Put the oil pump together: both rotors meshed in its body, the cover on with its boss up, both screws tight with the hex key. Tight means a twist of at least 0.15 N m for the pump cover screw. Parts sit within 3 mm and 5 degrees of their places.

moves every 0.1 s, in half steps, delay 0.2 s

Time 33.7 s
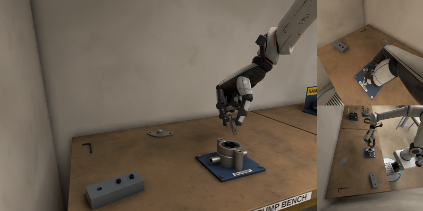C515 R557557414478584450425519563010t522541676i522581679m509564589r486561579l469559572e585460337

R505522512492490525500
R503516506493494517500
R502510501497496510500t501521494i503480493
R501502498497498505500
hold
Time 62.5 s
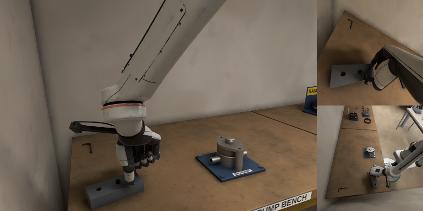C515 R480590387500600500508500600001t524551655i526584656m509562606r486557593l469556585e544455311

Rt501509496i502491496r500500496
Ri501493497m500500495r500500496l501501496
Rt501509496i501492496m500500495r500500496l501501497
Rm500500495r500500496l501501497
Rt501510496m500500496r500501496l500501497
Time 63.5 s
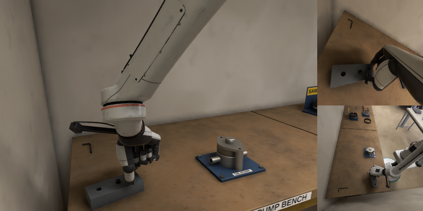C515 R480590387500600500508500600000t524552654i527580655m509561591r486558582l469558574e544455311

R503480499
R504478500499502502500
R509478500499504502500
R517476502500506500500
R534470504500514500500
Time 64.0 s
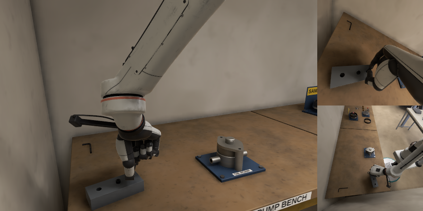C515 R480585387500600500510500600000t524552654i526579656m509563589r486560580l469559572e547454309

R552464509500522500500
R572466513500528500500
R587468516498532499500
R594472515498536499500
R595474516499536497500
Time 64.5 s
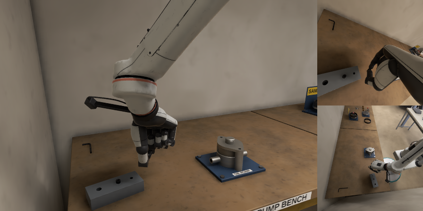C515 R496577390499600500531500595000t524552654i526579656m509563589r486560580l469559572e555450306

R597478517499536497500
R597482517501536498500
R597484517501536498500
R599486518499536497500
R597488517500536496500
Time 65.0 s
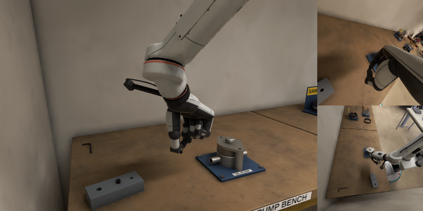C515 R522571395498600500561501579000t524552654i526579656m509563589r486560580l469559572e564448303

R597492517500536496500
R597494517499536497500
R597498517501536498500
R591502516502534496500
R585506515500530496500
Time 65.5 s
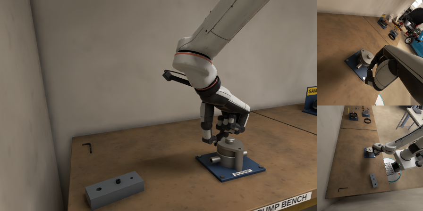C515 R548569400498600500584502554000t524552654i526579656m509563589r486560580l469559572e568447304

R562508512499522497500
R539506507501514498500
R523502503502508496500
R511500501500504496500
hold
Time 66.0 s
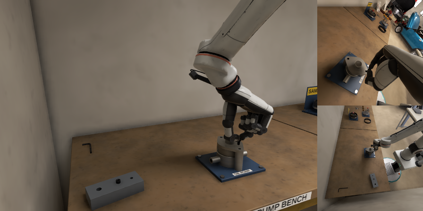C515 R563571403499600500592501538000t524552654i526579656m509563589r486560580l469559572e569448308

R502500501
hold
hold
hold
R501508498
R501518498502500501500
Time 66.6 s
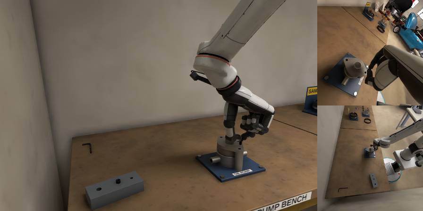C515 R563571403500600500593500537000t524552654i526579656m509563589r486560580l469559572e568448308

R501520498
R501514498
R501508498
R501502498
hold
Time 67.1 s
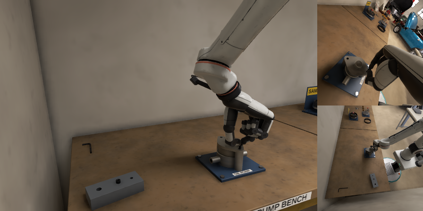C515 R563575403500600500593500537000t524552654i526579656m509563589r486560580l469559572e568449310

hold
R501504498
R501510498
R501508498
hold
R502502501
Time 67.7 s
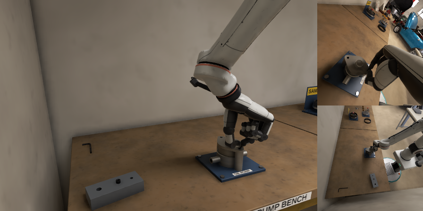C515 R563576403500600501593500537000t524552654i526579655m509563589r486560580l469559572e567449311

hold
Rt502508496i501494497m500501500r500501499
Rt500503499i500498499m500501500r500501500
Rt500499500i500501500m500499500r500499500
Rm500499500r500499500
Rt500498500i500502500
Rt500497500i499503500
Rt500495500i499504500
hold
Rt500499500i499503500m500499505r500500504l500499502
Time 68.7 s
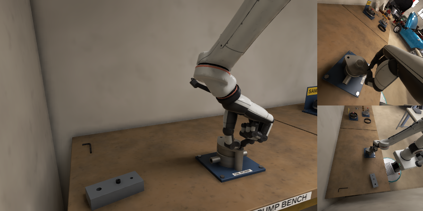C515 R563577403500600500593500537002t524549654i526582655m509563589r486560580l469559572e567449311

Ri500502501m500498510r500499505l501497508
R501496498t501499500i500504501m500498510r500498510l501498505
R497480496t500497500i499504500m500500505l501497505
R488466494i499503500m500500503r500499506l501498504
R461470489t500499500m500500503
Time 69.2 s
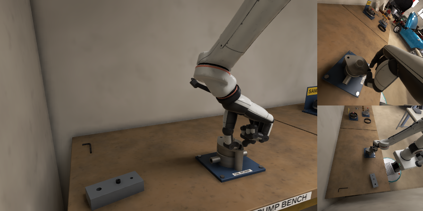C515 R563576403500600500593500537007t524546654i525587656m509561599r486558588l469557578e568449310

R431486480m500500503r499500503l501500503
R412498475497498501500m500500503
R402502472m500501503l500501502
R400504471499498502500
R400506471
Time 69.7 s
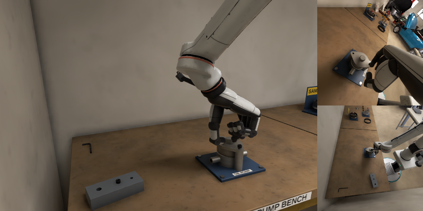C515 R547571398501600500593499538009t524544654i525589656m509561603r486557593l470555583e563449309

R400508471499498502500
R400508471
R400508471498498504500
R400508471498496504500
R401508469
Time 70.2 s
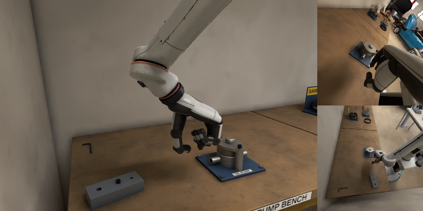C515 R519573390501600501592498539010t524544654i525589656m509561605r485557594l470556584e551453312

R400506471
R400506471498498504500
R402506472498496504500
R408504473
R418504476
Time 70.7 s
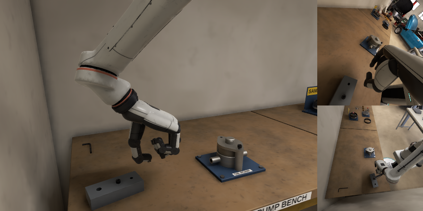C515 R491575382501600501591499541010t524544654i525589656m509561605r485557594l470556584e536460314

R439502482499498502500
R461500489
R480500494
R492500498
hold
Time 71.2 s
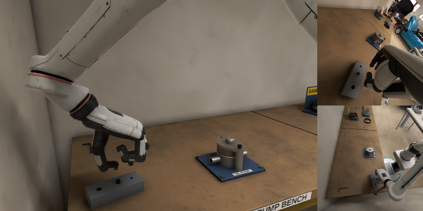C515 R474576376501600501591499542010t524544654i525589656m509561605r485557594l470556584e527466314

hold
R503498499
hold
hold
R496516507
R493536514
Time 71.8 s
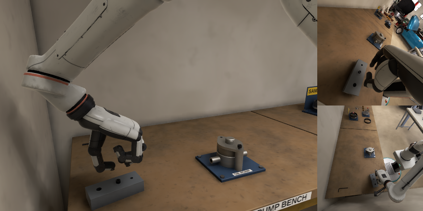C515 R473576376500600500591500542010t524544654i525589656m509561605r485557594l470556584e527466314

R493548519
R493546517
R497540510
R500530504501500503500
R503516499
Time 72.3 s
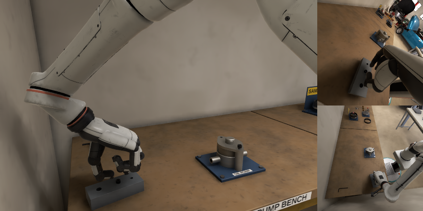C515 R471587380501600500591499542010t524544654i525589656m509561605r485557594l470556584e521472319

hold
hold
Rt500503500i500498500
Rt500505500i500495500
hold
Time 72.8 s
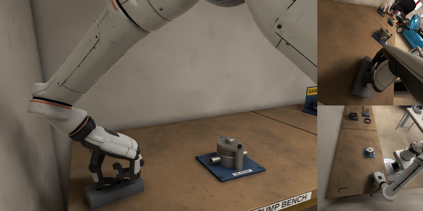C515 R471590380500600500591500542010t524544654i525589656m509561605r485557594l470556584e521473319

Rt500503500i500495500
Ri501495500
Rt500502500i501495500
Rt500503500i501495500
Rt500503500i500495500
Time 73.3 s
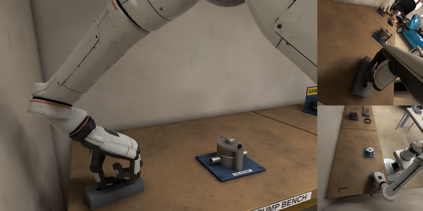C515 R471590380500600500591500542001t524550654i526582657m509561605r485557594l470556584e521473319

Rt500499500i500499500
Rt501503498i501497497m500500499r500500499l501500499
Rt501503498m500500496r500500496l501500497
Rt500504499i500496499
Rt500504499m500500496r500501496l500501497
Ri500496499m500500497r500501497l500501497
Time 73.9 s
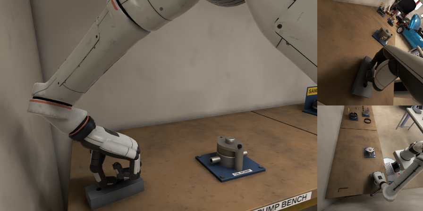C515 R471590380500600500591500542000t525551654i527579656m509562602r486557591l470556582e521473319

R503500499t501506498i501495498m500501497r500501497
Rm500501497r500501497l500501498
R503492499t501507497i501494497m500500497r500501497l500501498
R503484499
R503480499t501508497i501493497m500500497r500501497l501500498
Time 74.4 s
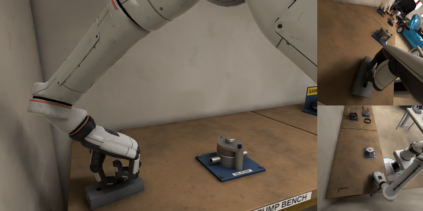C515 R471590380500600500591500542000t524551655i526578657m509563597r486559586l469557578e521473319

R505480503
R512480506500498500500t501509496i501492496m500501497r500501497l501501498
R526480511t501510495i502491495l500501498
R545480521500496500500t501511495i502490495m500501497r500501498
R565480531500494500500
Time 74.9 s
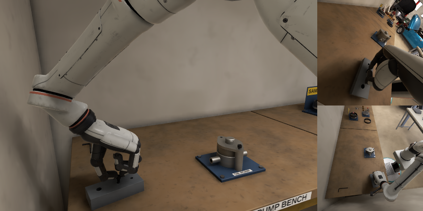C515 R472585381500600500590500543000t524552655i526578657m510563593r486560583l470558575e524470318

R581478540500492500500i502489494m500500498r499501498l500501498
R590478544500492500500
R593480546501492498500
R592480548501492498500
R594480549503492499500
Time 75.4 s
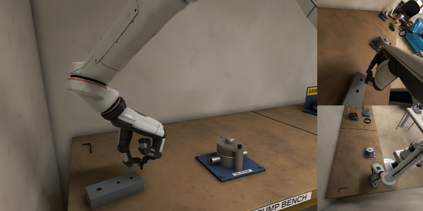C515 R492580392499600499587501549000t524552655i526578657m510563590r485561580l469560573e538461319

R599482549503492499500
R595484547501492498500
R595484547501492498500m500501499r500501499
R595484547503492499500
R595484547504492497500
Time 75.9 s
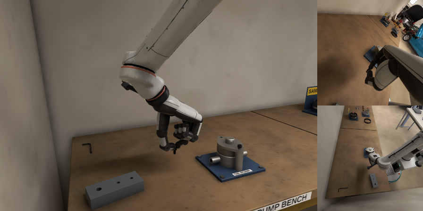C515 R517575406499600499583501556000t524552655i526578657m510563590r485561580l468560572e552455318

R596484550504492497500
R594486549501492498500
R590490544501492498500
R583492541504492497500
R560494529
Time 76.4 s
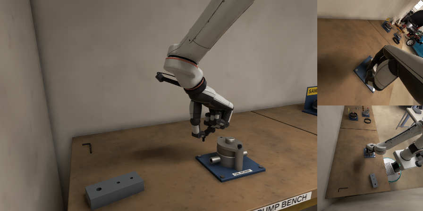C515 R543572420499600499578502563000t524552655i526578657m510564589r486561579l468560572e562452318

R537496519503498499500
R520498510
R509498505
R504498500
R503498499501500498500
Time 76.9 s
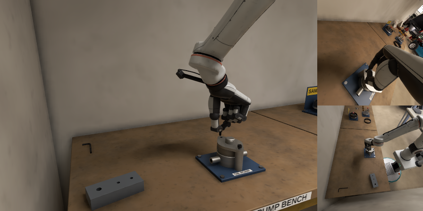C515 R554571426499600499575501566000t524552655i526578657m510564589r486561579l468560572e565452319

hold
hold
hold
R501506498
R500514500
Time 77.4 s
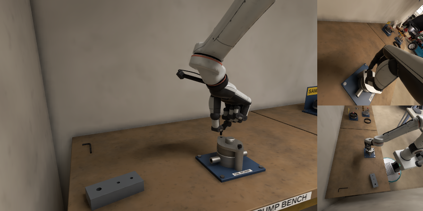C515 R555571427500600500575500566000t524552655i526578657m510564589r486561579l468560572e565452319

R500516500
R501512498
hold
R501502498
hold
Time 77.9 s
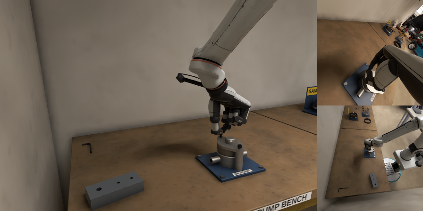C515 R555575427500600500575500566000t524552655i526578657m510564589r486561579l468560572e565453321

hold
R501504498
R501508498
R501506498
hold
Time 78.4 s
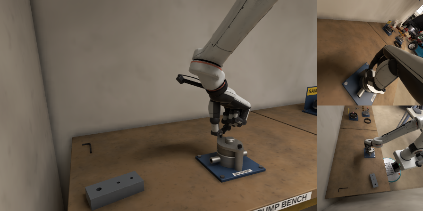C515 R555576427500600500575500566000t524552655i526578657m510564589r486561579l468560572e564453322

hold
Rt501506497i501494497
Rt500501500i500499500
Rt500499500i500501500
Rt500498500i500502500
R501504498t500497500i500503500
Rt500496500i499503500
Rt501494500i499508500m500498506r500497504l501497503
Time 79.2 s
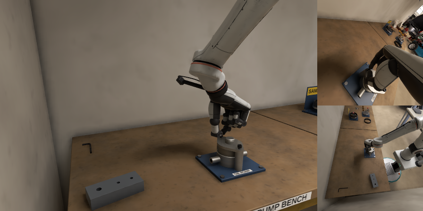C515 R555577427500600500575500566001t524550655i526580657m510564589r486561579l468560572e564453322

Rt500496500i499506500m500497510r500496505l500498504
Rt501499500m499497511r500498509l501497508
Rt500501500m499500509r500499506l501500505
R501486498t500501500l501500503
R501468498i500500499m500501503r500500503l501500502
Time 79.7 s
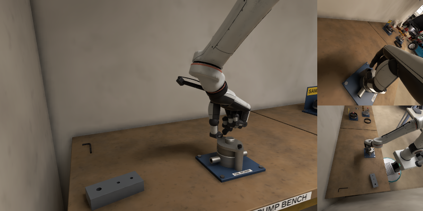C515 R555577427500600500575500566007t524546655i525587657m509561601r486558588l469556580e564453322

R496454500502492501500m500500502r500500503l500500502
R488452501500480500500r500500503l500500502
R482452500500472500500r500500503l500500502
R477454501500466500500m500501501
R470456502500464500500l501499501
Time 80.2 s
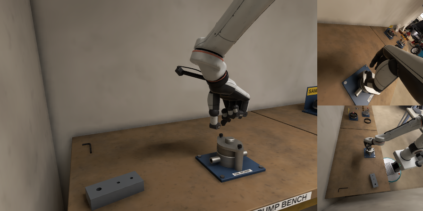C515 R552566427500600500566500575007t524546655i525588657m509561605r486557592l469556583e567450315

R461460505499464502500l501499501
R457466505501464503500
R454472506502464501500
R450478506502464501500
R447484506499464502500
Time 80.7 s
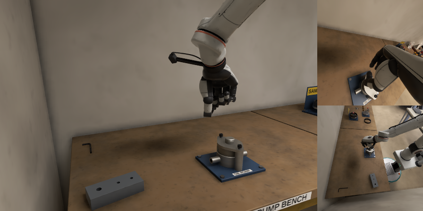C515 R541556428501600500536499593007t524546655i525588657m509562605r486557594l470555584e569448309

R445488505499464502500
R445492505501462503500
R445494505501462503500
R445498505501464503500
R445502505501466503500
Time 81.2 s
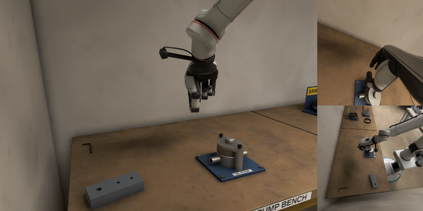C515 R526553430501600500501500600007t524546655i525588657m509562605r486557594l470555584e568449309

R444504507501464503500
R444506507501464503500
R447508506500464504500
R446510504498464504500
R447510506501464503500
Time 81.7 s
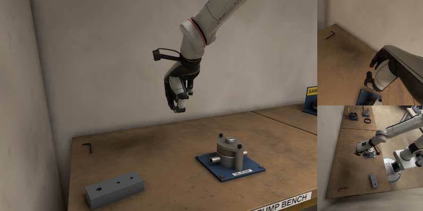C515 R510555432501600500467500594007t524546655i525588657m509562605r486557594l470555584e565451315

R445514505501464503500
R447516506500464504500
R448516505500464504500
R448516505498464504500
R448518505499464502500
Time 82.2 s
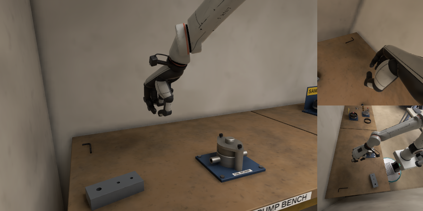C515 R496559434501600501437500577007t524546655i525588657m509562605r486557594l470555584e561455324

R450522506501466503500
R448522505500464504500
R448524505498464504500
R450524506498464504500
R451526504498464504500
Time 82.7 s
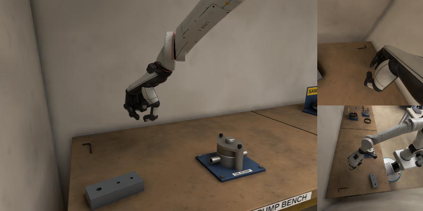C515 R481564435501600501414501551007t524546655i525588657m509562605r486557594l470555584e554463336

R453528505499464502500
R453530505499464502500
R453532503498466504500
R455532504498464504500
R457534505499464502500
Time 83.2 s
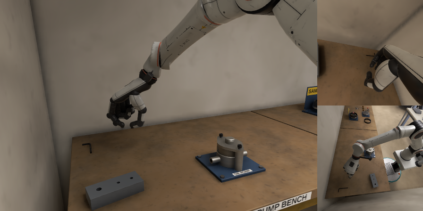C515 R467572437501600500402501518007t524546655i525588657m509562605r486557594l470555584e546477348

R458536503499464502500
R461536502499466502500
R464534504499468502500
R471530503499474502500
R481520502499482502500
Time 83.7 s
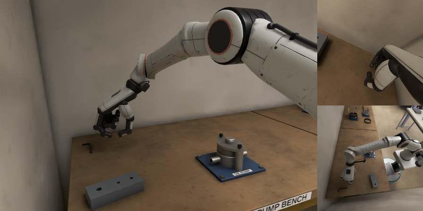C515 R455582438500600500401500484007t524546655i525588656m509562605r486557594l470555584e537500360

R489510499502490501500
R496504498500496500500
R499500497499498502500
hold
R503498499
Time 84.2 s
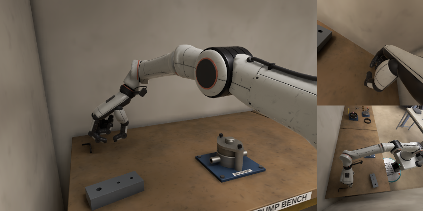C515 R452585438500600500403500474007t524546655i525588656m509562605r486557594l470555584e535512363

hold
hold
hold
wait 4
B504501500
B514506500
